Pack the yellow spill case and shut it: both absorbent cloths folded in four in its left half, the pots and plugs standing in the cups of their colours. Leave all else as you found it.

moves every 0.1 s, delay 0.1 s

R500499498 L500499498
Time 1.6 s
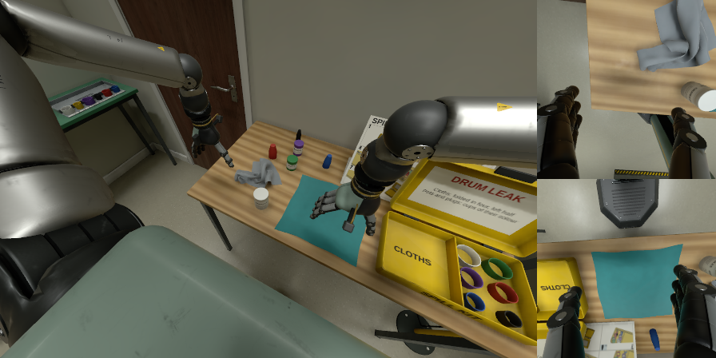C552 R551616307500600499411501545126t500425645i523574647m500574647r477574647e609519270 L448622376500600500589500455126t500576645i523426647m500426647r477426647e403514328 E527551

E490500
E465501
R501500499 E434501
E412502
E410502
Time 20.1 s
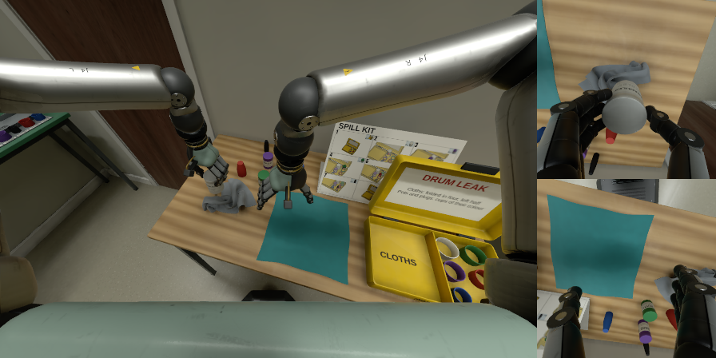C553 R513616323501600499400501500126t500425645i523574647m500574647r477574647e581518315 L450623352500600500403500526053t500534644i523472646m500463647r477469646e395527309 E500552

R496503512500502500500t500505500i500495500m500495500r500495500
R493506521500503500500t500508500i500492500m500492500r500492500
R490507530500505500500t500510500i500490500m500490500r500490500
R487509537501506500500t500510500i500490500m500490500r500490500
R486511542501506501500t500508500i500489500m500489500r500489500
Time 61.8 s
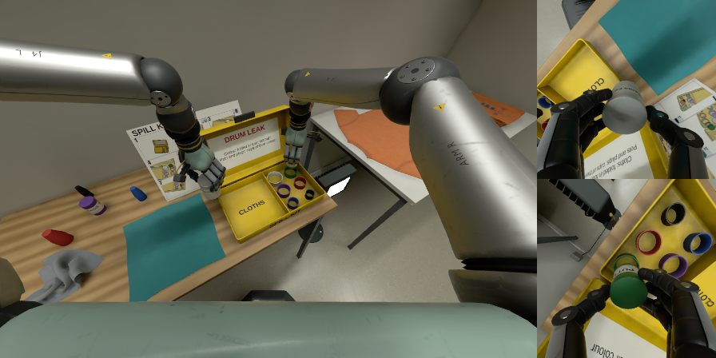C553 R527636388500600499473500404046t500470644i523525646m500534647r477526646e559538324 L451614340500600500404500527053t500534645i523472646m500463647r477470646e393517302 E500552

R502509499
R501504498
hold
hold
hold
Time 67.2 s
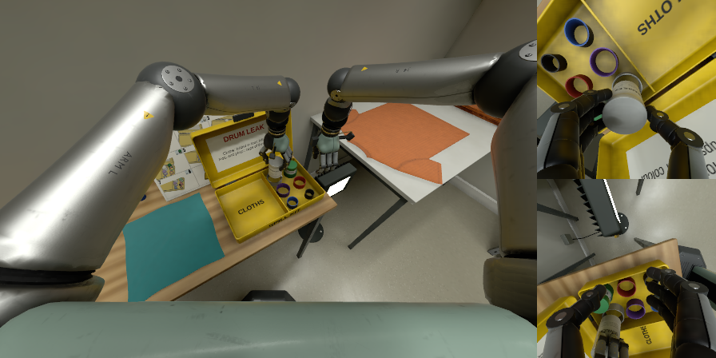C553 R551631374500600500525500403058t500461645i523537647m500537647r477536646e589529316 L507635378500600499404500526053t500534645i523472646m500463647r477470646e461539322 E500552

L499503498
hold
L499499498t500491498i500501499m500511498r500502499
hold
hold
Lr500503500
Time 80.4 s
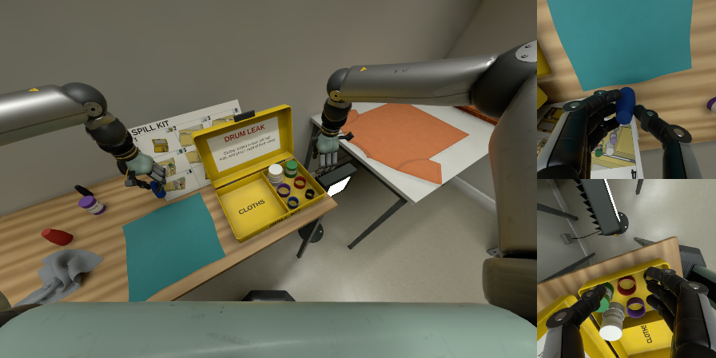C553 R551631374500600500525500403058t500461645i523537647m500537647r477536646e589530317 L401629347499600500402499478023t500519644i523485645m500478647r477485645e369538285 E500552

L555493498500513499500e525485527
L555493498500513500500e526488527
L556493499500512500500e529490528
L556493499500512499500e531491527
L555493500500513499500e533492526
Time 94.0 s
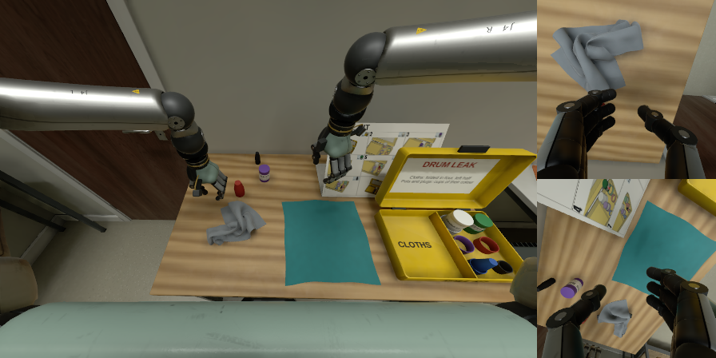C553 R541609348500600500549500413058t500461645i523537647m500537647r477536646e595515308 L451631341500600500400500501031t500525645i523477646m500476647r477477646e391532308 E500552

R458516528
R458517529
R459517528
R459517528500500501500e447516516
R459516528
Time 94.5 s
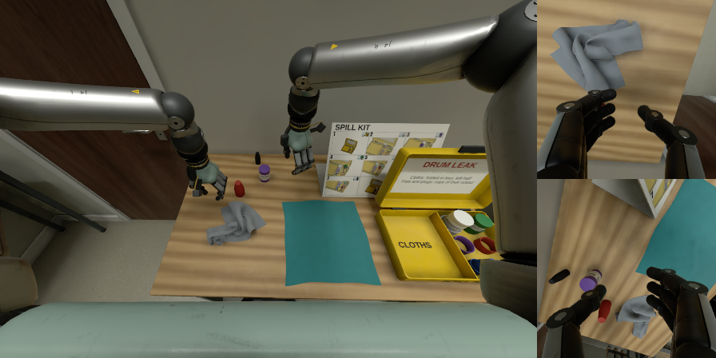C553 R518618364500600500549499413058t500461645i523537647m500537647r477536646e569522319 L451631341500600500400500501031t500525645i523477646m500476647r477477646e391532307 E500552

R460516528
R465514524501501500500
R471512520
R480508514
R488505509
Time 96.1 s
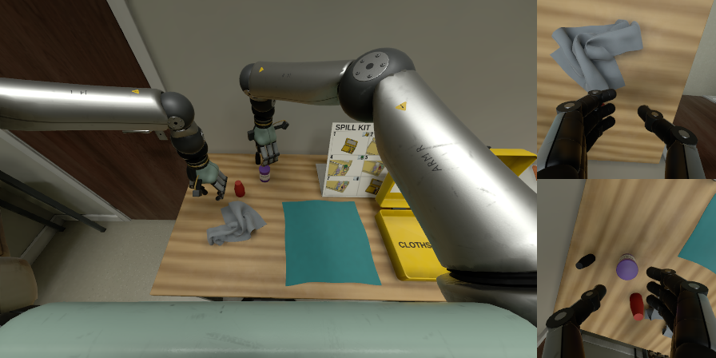C553 R497627381500600500549500413058t500461645i523537647m500537647r477536646e540534321 L451631341500600500400500501031t500525645i523477646m500476647r477477646e391532307 E500552

R502505498
R502511498
R503519499
R503525499
R503527498
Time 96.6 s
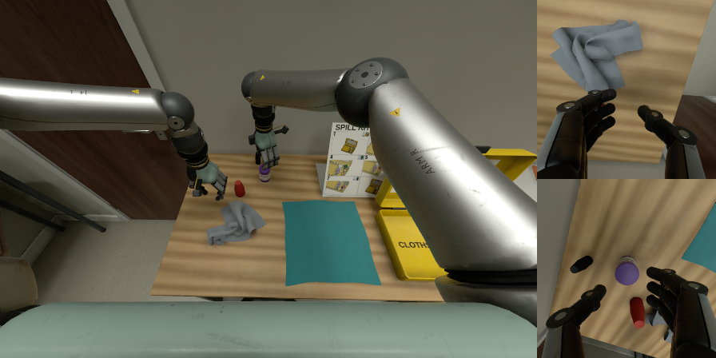C553 R497633381500600500549500413058t500461645i523537647m500537647r477536646e540537322 L451631341500600500400500501031t500525645i523477646m500476647r477477646e392532308 E500552

R502525498
R502523498
R501520498500500501500
R501514498
R501508499500500500500
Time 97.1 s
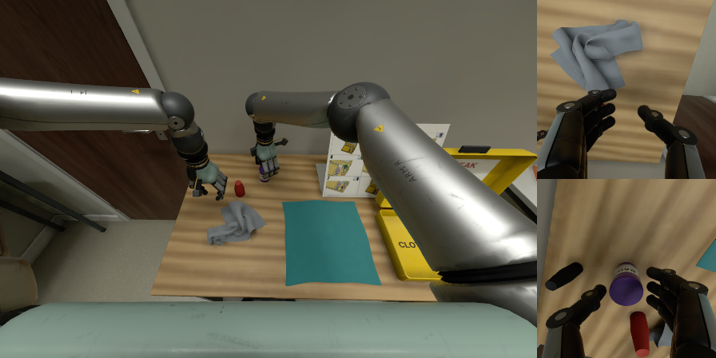C553 R498647381500600500549500413058t500461645i523537647m500537647r477536646e539547323 L451631341500600500400500501031t500525645i523477646m500476647r477477646e392532307 E500552

R501504498
hold
hold
R502499499t500502500i500498500m500498500r500498500
R502499499t500505500i500495500m500495500r500495500
Rt500509500i500491500m500491500r500492500
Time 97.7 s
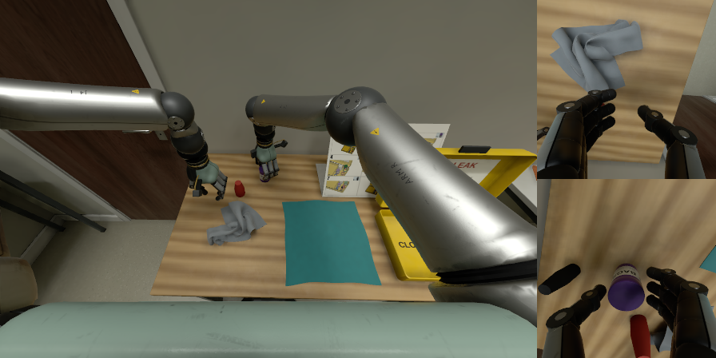C553 R498648381500600500549500413057t500462645i523536647m500536647r477536646e539548323 L451631341500600500400500501031t500525645i523477646m500476647r477477646e391532307 E500552

Rt500510500i500495500m500495500r500495500
Rt500505500i500495500m500494500r500495500
Rt500501500i500495500m500498500r500495500
Rt500504499i500497500m500496499r500498500
Rt500509497i500496499m500494498r500497499
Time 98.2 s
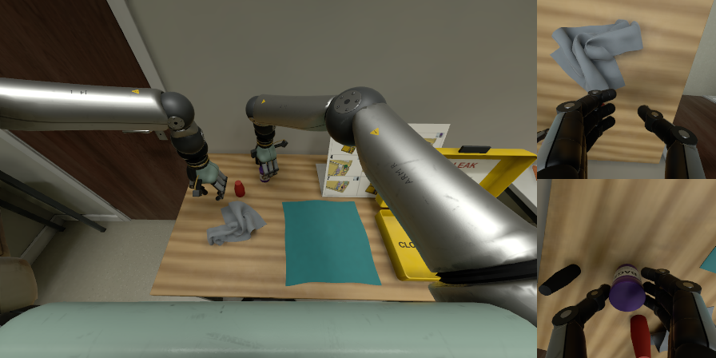C553 R498648381500600500549500413045t500469645i523527647m500531647r477527646e539548323 L451631341500600500400500501031t500525645i523477646m500476647r477477646e392532307 E500552

Rt500514496i500496498m500492498r500496499
Rt500512497m500491498
Rt500512497i500496499m500487497r500496499
Rt500510498m500486497r500495499
hold
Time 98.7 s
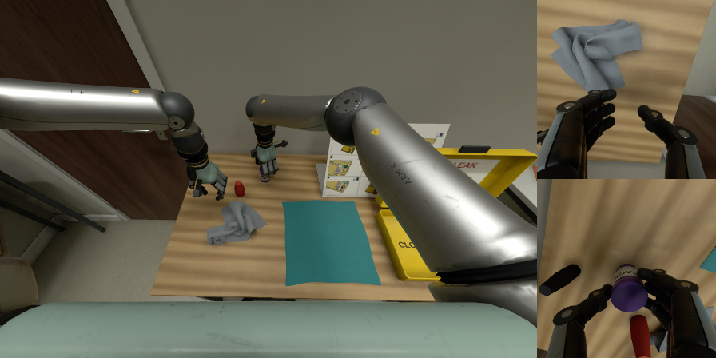C553 R498648381500600500549500413042t500473644i523522645m500532647r477525646e539548323 L451631341500600500400500501031t500525645i523477646m500476647r477477646e392532307 E500552

R501498498
R501494498
R502487498
R504479497
R506474494500499500500
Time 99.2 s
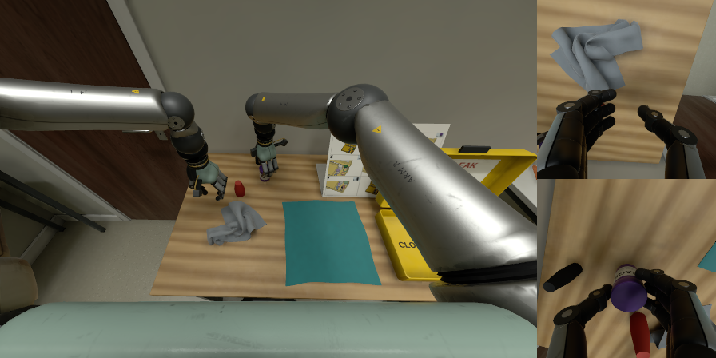C553 R498645381500600500549500413042t500473644i523521645m500532647r477524646e540544323 L451631341500600500400500501031t500525645i523477646m500476647r477477646e392532307 E500552

R512472488500496500500
R519474482500494500500
R527479475500493500500
R533485469500491500500
R536489466500490500500
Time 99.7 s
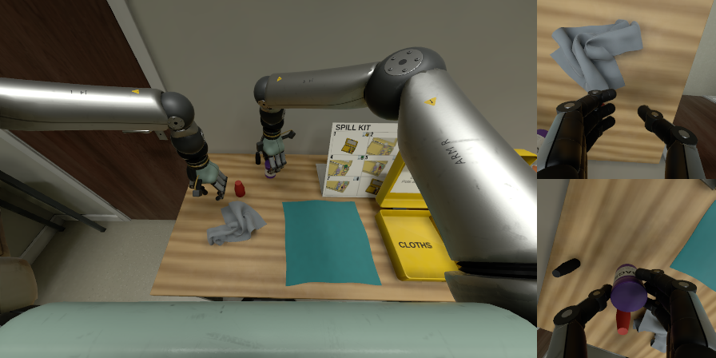C553 R507632372500600500557500418042t500473644i523521645m500532647r477524646e560530322 L451631341500600500400500501031t500525645i523477646m500476647r477477646e392532307 E500552

R537490464500489500500
R537490464499489500500
R537490464499490500500
R538490464500490500500
R538491464500489500500
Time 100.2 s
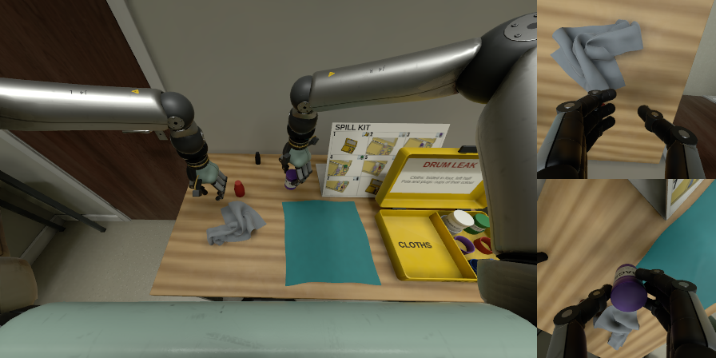C553 R527627352499600500572501431042t500473644i523521645m500532647r477524646e587522315 L451631341500600500400500501031t500525645i523477646m500476647r477477646e391532307 E500552

R538491464500489499500
R536491465499490499500
R532491468499491500500
R526493474500492500500
R520495481500494499500
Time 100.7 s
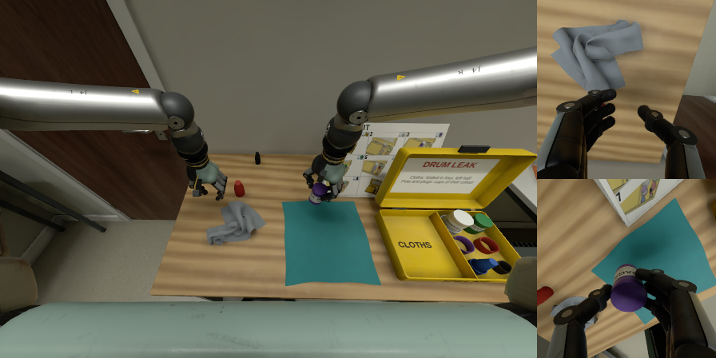C553 R545623334499600500584501446042t500473644i523521645m500532647r477524646e607519303 L451630341500600500400500501031t500525645i523477646m500476647r477477646e391532308 E500552

R513496488499497499500
R505498494499499500500
hold
hold
R500499499
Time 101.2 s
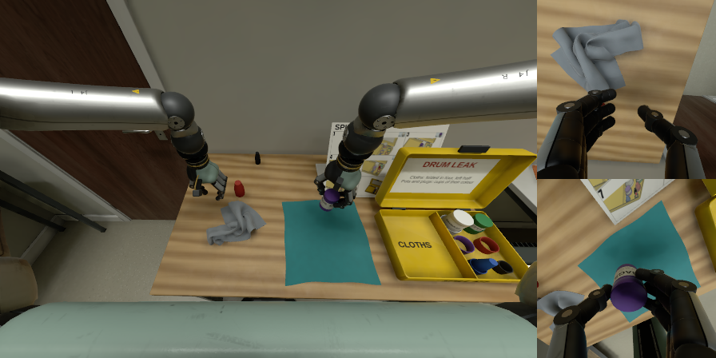C553 R550622330499600500586500449042t500473644i523521645m500532647r477524646e610519300 L451631341500600500400500501031t500525645i523477646m500476647r477477646e391532308 E500552

hold
hold
R499499499
hold
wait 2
R500499499 B500498496
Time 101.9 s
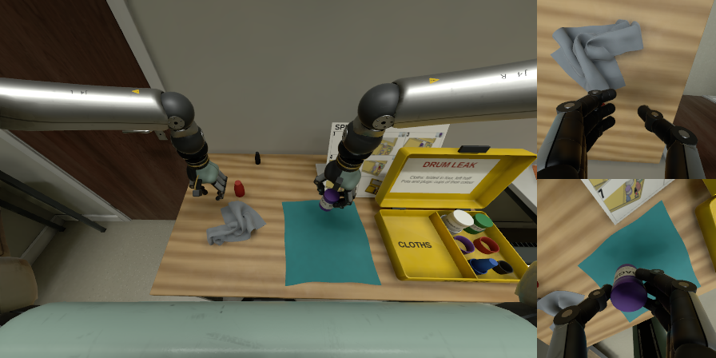C553 R550622330500600500586500449042t500473644i523521645m500532647r477524646e610519300 L451631341500600500400500501031t500525645i523477646m500476647r477477646e391532308 E500552

B501493482
B501487464
B501481450
B501477442
B502476440
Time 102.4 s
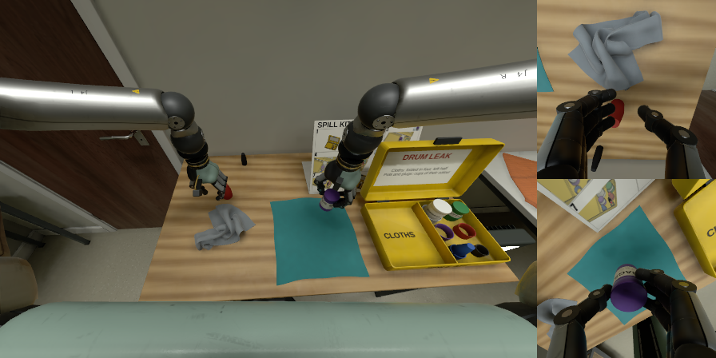C553 R551622330500600500586500449042t500472644i523521645m500532647r477524646e612519300 L451631341500600500400500501031t500525645i523477646m500476647r477477646e393532308 E500552

B502479446
B501485459
B500492476
hold
hold
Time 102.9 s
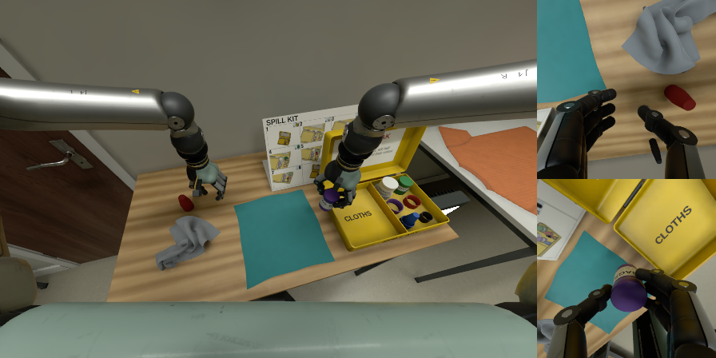C553 R549622330499600500586501449042t500473644i523521645m500532647r477524646e608519300 L450630341499600500400499501031t500525645i523477646m500476647r477477646e389532307 E500552

hold
hold
hold
hold
hold
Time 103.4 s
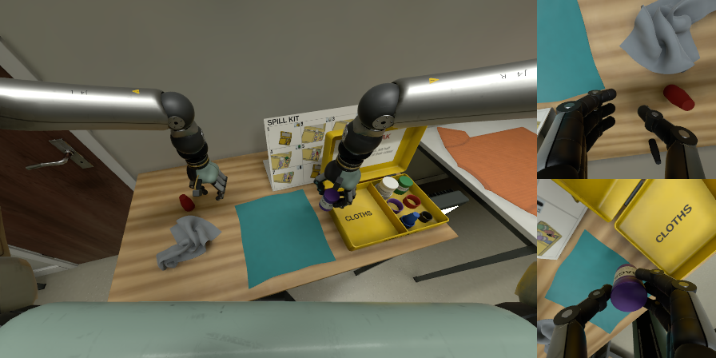C553 R550622330500600500586500449042t500473644i523521645m500532647r477524646e610519300 L451631341500600500400500501031t500525645i523477646m500476647r477477646e391532308 E500552

hold
hold
R506499500
R515500502
R526500504
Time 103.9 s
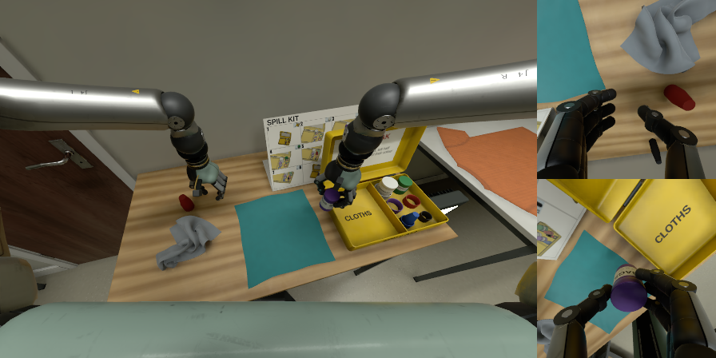C553 R552622330500600500586500449042t500473644i523521645m500532647r477524646e613520298 L451631341500600500400500501031t500525645i523477646m500476647r477477646e391532308 E500552

R536499506
R545500507
R551500508e524507476
R554500507500500499500e522506476
R554500506e520508477
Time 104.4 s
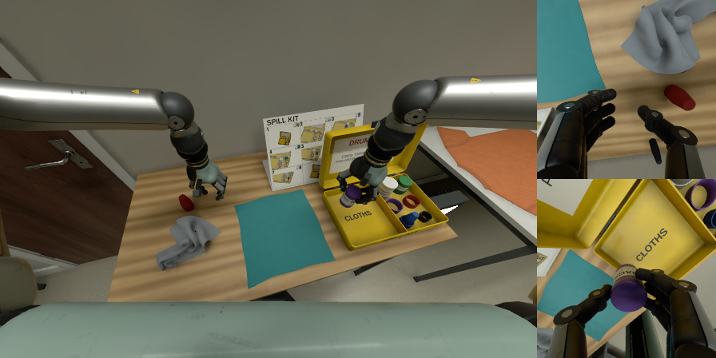C553 R574622334499600499586501449042t500473644i523521645m500532647r477524646e626524286 L451630341500600500400500501031t500525645i523477646m500476647r477477646e391532308 E500552

R553500506
R554501506501500499500
R553502506
R552504507
R550506509
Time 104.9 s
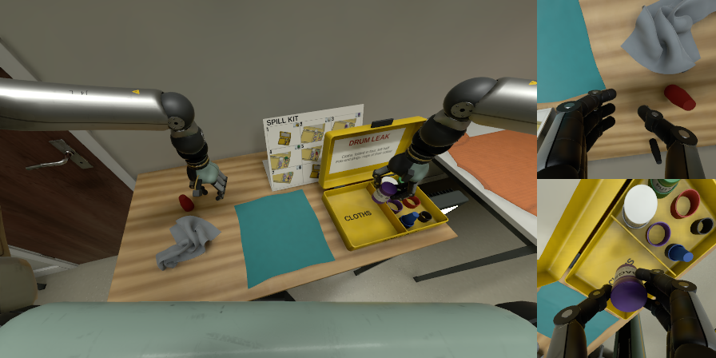C553 R603624338499600500586501450042t500472644i523521645m500532647r477524646e634530274 L451631341500600500400500501031t500525645i523477646m500476647r477477646e391532308 E500552

R546509509500500498500
R536514507
R525519505e501514505
R515521502e501518506
R506520500
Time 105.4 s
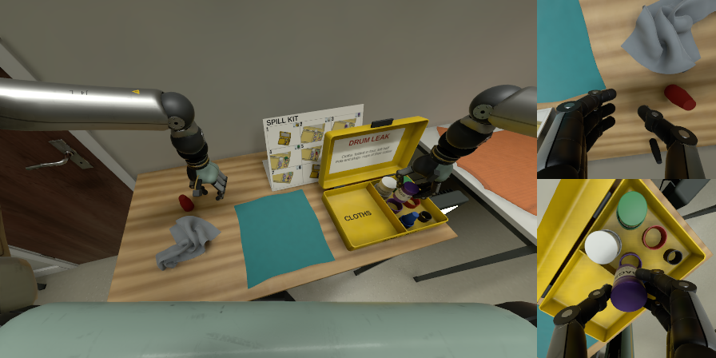C553 R623631342500600500586500450042t500472644i523521645m500532647r477524646e636535274 L451631341500600500400500501031t500525645i523477646m500476647r477477646e391532308 E500552

R501514500
R499508499
R498504499
hold
hold
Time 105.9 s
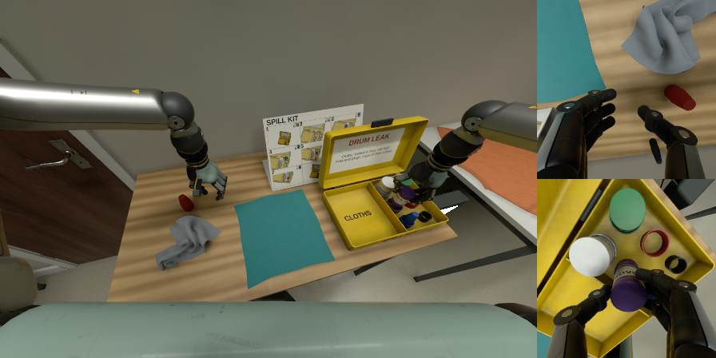C553 R625638343500600500586500450042t500472644i523521645m500532647r477524646e636539275 L450630341500600500400500501031t500525645i523477646m500476647r477477646e391532308 E500552

hold
hold
hold
R498497498
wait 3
R499499498
R497500497
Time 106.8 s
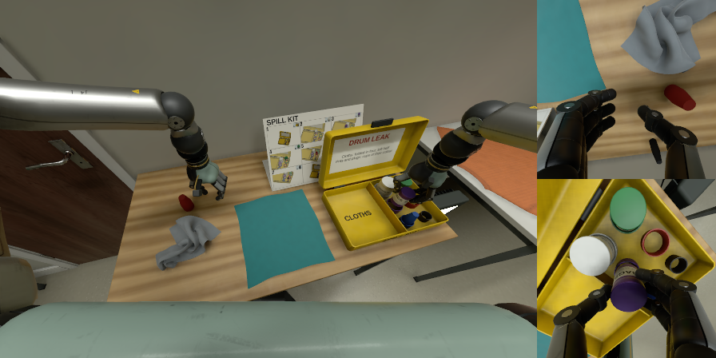C553 R625638343500600500586500450042t500472644i523521645m500532647r477524646e636539275 L451630341500600500400500501031t500525645i523477646m500476647r477477646e391532308 E500552

R497501496
R498502496
R498503497
R498504498
R499504499t500509498
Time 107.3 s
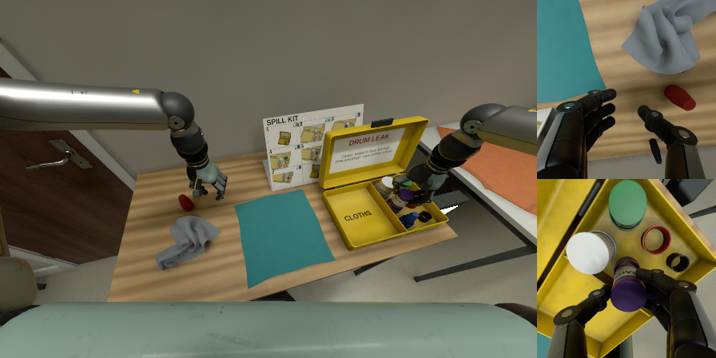C553 R624640342500600500586500450042t500472644i523521645m500532647r477524646e636540274 L451630341500600500400500501031t500525645i523477646m500476647r477477646e391532308 E500552

R499504499e500506502
R499504499e500509503
R499504499e499507504
R499504499
R499504499
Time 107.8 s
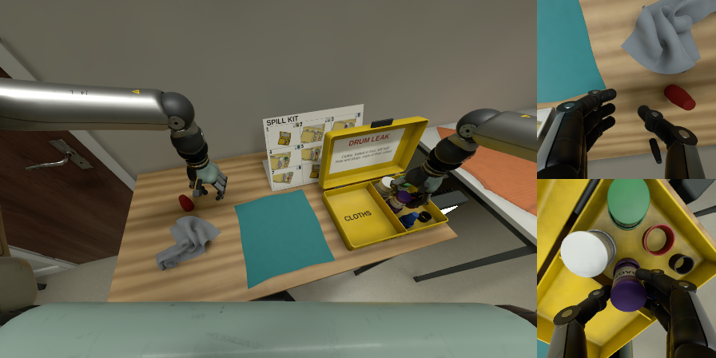C553 R624643342500600500586500450042t500472645i523521645m500531647r477524646e637543275 L450631341500600500400500501031t500525645i523477646m500476647r477477646e391532308 E500552

R499503499
R499504499
R499504499
R499503499
R499503499
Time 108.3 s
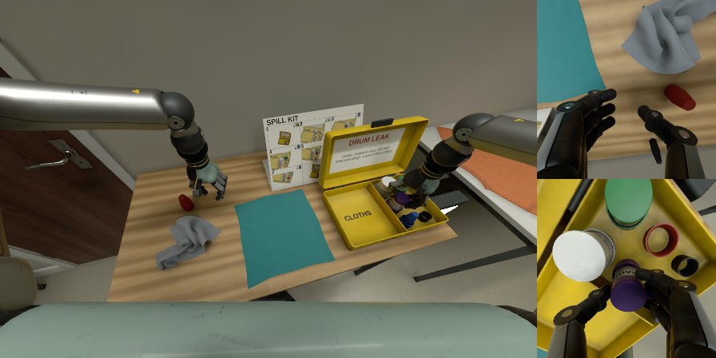C553 R624646342500600500586500450042t500472645i523521645m500531647r477524646e637544275 L451630341500600500400500501031t500525645i523477646m500476647r477477646e391532308 E500552

R499504499
R499504499
R499504499
R499504498e499507503
R499498498e499500502
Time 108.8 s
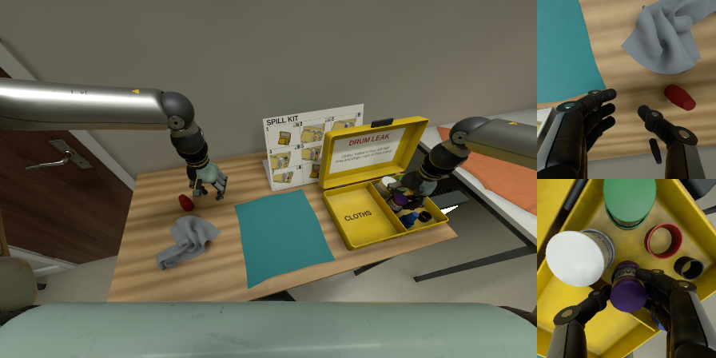C553 R624648342501600500586500450041t500472645i523521645m500531647r477524646e637546276 L451630341500600500400500501031t500525645i523477646m500476647r477477646e391532308 E500552

hold
hold
hold
hold
hold
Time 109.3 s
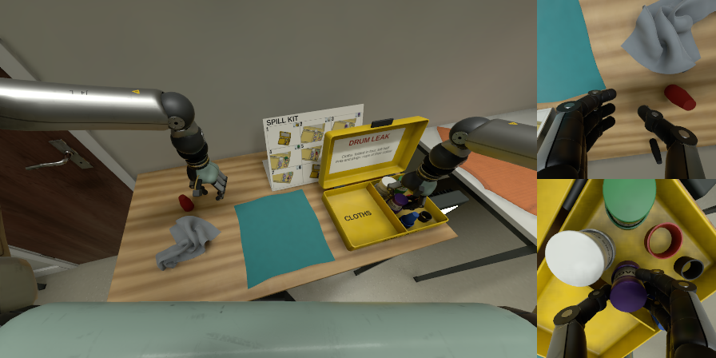C553 R624648342501600500586500450042t500472645i523521645m500531647r477524646e636545276 L451631341500600500400500501031t500525645i523477646m500476647r477477646e391532308 E500552

Rt500507498m500491498r500498499 L496499504500498500500
Rt500502500m500497500r500499500 L492499511500496500500
Rt500499500m500501500r500501500 L487499520500494500500
R499497498i500501500 L483498529500491500500
R499494498t500499500i500502500m500501500r500501500 L479498537500489500500
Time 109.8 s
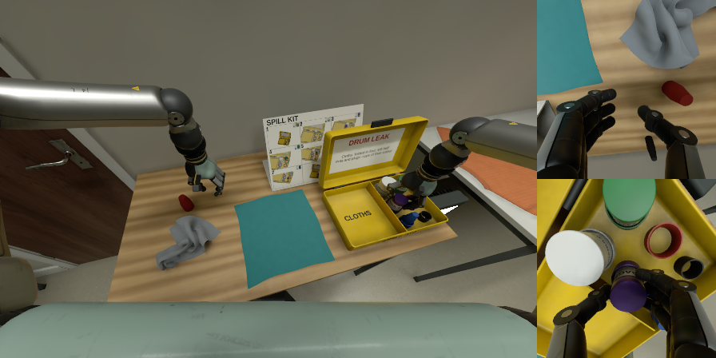C553 R624648342500600500586500450044t500471645i523521645m500532647r477524646e636545276 L447630347499600500400499495031t500525645i523477646m500476647r477477646e391532308 E500552

R499488499t500499500m500501500r500501500 L475498542501487500500
R498480499500499500500t500497500i500504500m500503500r500504500 L474498544501486500500e513502509
R496473498500497500500t500494500i500509501m500505500r500507500 L474497544501486500500e518501512
R491472496500493500500t500494500i500510502r500507501 L474496545501487500500
R484475493500487500500t500496500m500502500 L474497544501487500500
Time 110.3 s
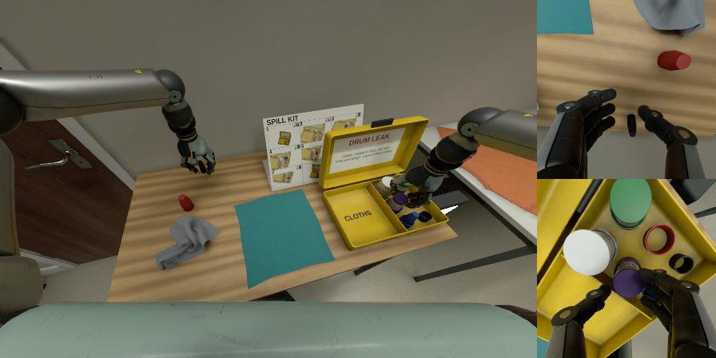C553 R623639341500600501588500453052t500467645i523527645m500536647r477530646e637542273 L434629372500600500405500469031t500525645i523477646m500476647r477477646e398534313 E500552

R475482491499480500500m500499500 L477498539501488500500
R469489489499475500500t500502500i500498500m500498500r500498500 L481498532501490501500
R464494488500471500500t500504500m500495500r500497500 L485498523501493501500
R463497487500470500500m500495500 L491498514501495500500
R462497486499470500500t500503500m500495500e494493511 L495498506
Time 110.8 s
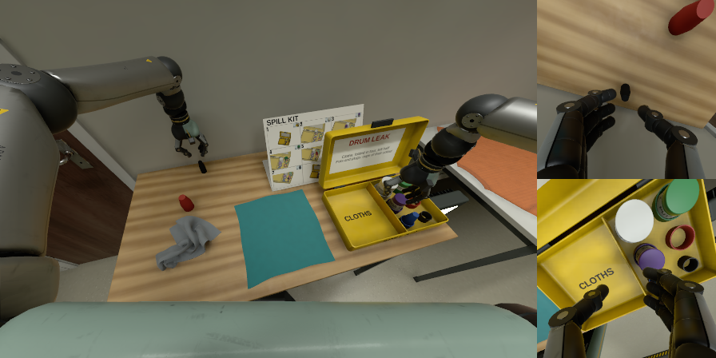C553 R607632336500600501600500495051t500466645i523531647m500534647r477531647e637540272 L424628390500600500412500452031t500525645i523477646m500476647r477477646e410538319 E500552

R462496486499470501500i500499500m500499500r500499500e493492512
R466497489500473501500t500506498i500496499m500498499r500496499e492491512
R471498490500477500500t500501500i500499500m500498500r500499500e493492511
R479498492500483500500m500498500e494496510
R487498495500490501500i500502500r500502500
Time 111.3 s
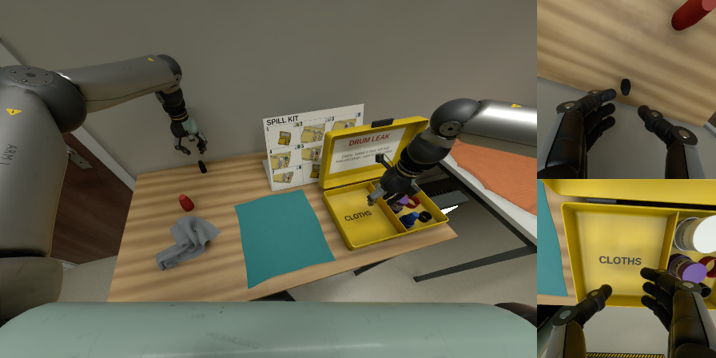C553 R590631330500600500590500544043t500470644i523528646m500530647r477528646e634536277 L424628392500600500413500451031t500525645i523477646m500476647r477477646e411538320 E500552

R494499497500495501500i500501500r500501500
hold
hold
hold
hold
L499500498
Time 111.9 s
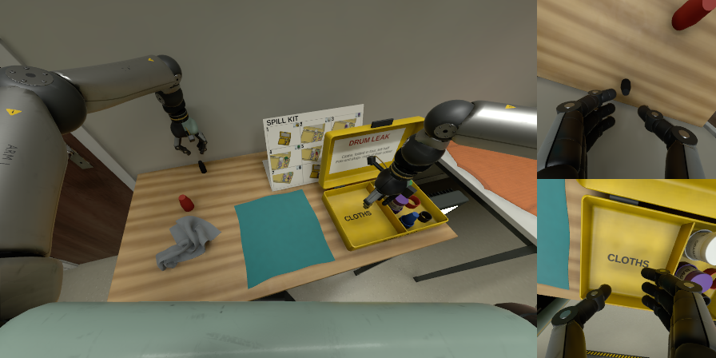C553 R587631330499600500587501550043t500469645i523529646m500530647r477529646e634536278 L424628392500600500413500451031t500525645i523477646m500476647r477477646e410538320 E500552

L498500497
hold
hold
hold
L501504499
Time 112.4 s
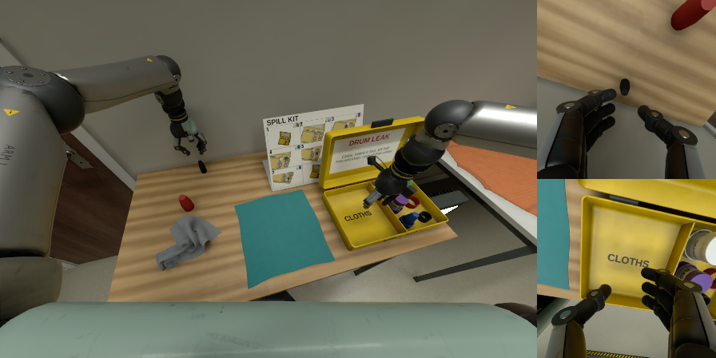C553 R588631330499600500587501550043t500469645i523529646m500530647r477529646e634536278 L423628391500600501413500451031t500525645i523477646m500476647r477477646e410538319 E500552

L501511499
L501519499
L500524499499500500500
L500526498
L501524499
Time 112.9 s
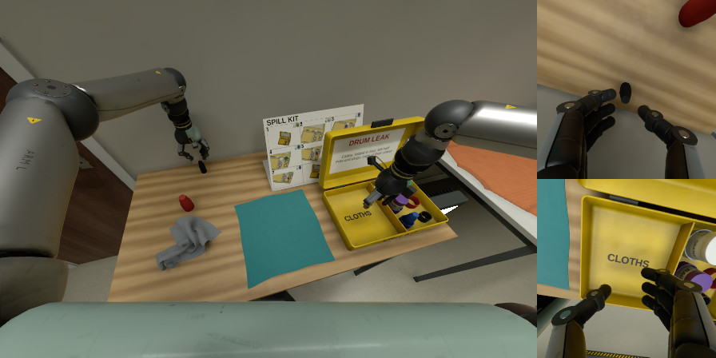C553 R588631330499600500587501550043t500469645i523529646m500530647r477529646e634536278 L424638392500600499413500451031t500525645i523477646m500476647r477477646e412543321 E500552

L500522498
L499519498
L499513498
L500508498
L500504499
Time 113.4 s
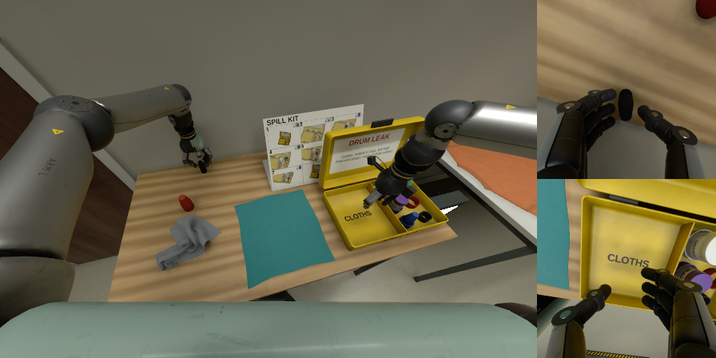C553 R588631330499600500587501550043t500469645i523529646m500530647r477529646e634536278 L424648392500600499413500451031t500525645i523477646m500476647r477477646e414551322 E500552

hold
hold
Lt500499500i500501500m500502500r500501500
Lt500496500i500505500m500506500r500505500
Lt500492500i500508500m500509500r500508500
Lt500489500i500510500m500505500r500510500
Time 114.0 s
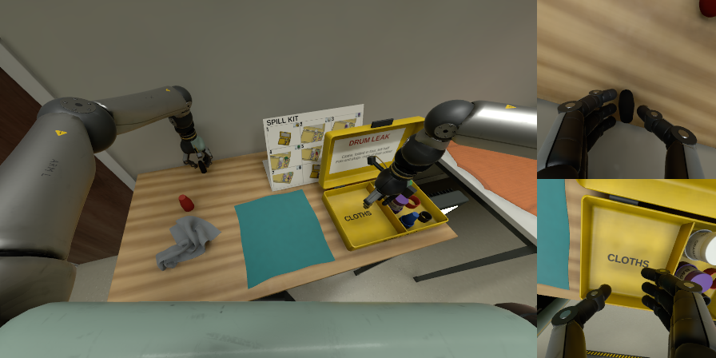C553 R588631330499600500587501550043t500469645i523529646m500530647r477529646e634536278 L424649392500600499413500451027t500523645i523479646m500479647r477479646e414551322 E500552

Lt500496500i500504500m500506500r500505500
Lt500501500i500504500m500501499r500505500
Lt500499499i500499500m500504499r500500499
Lt500494498i500501499m500505498r500501499
Lt500491497i500502499m500506498r500501499
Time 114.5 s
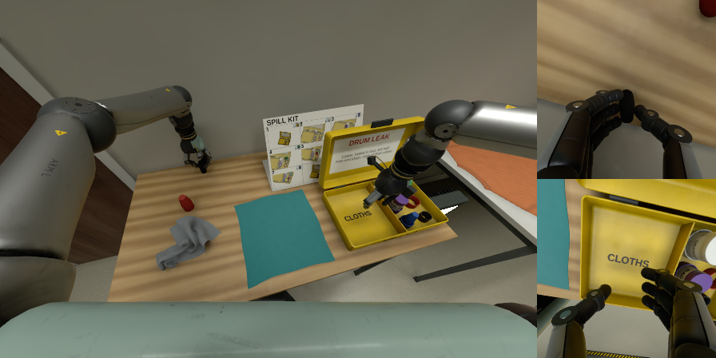C553 R588631330499600500587501550043t500469645i523529646m500530647r477529646e634536278 L424649392500600499413500451019t500520645i523486646m500483647r477487646e414551322 E500552

hold
Li500502499m500507498r500502499
Lm500508498
hold
R499499499 L499498498r500501500
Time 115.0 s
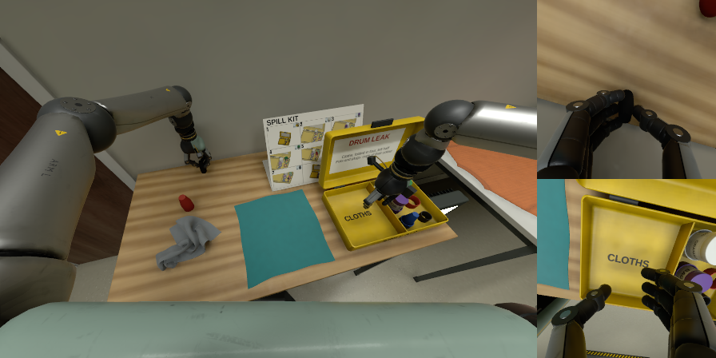C553 R588631330499600500587501550043t500469645i523529646m500530647r477529646e634536278 L424649392500600499413500451017t500517644i523488645m500482647r477488645e414551322 E500552

R494500499500498500500 L499494498
R488500499500496500500 L499489498
R479499499500492499500 L500481498500501500500
R471498499500489499500 L501475496500503500500e499483499
R463499499500486500500 L502474494500509500500e496479497
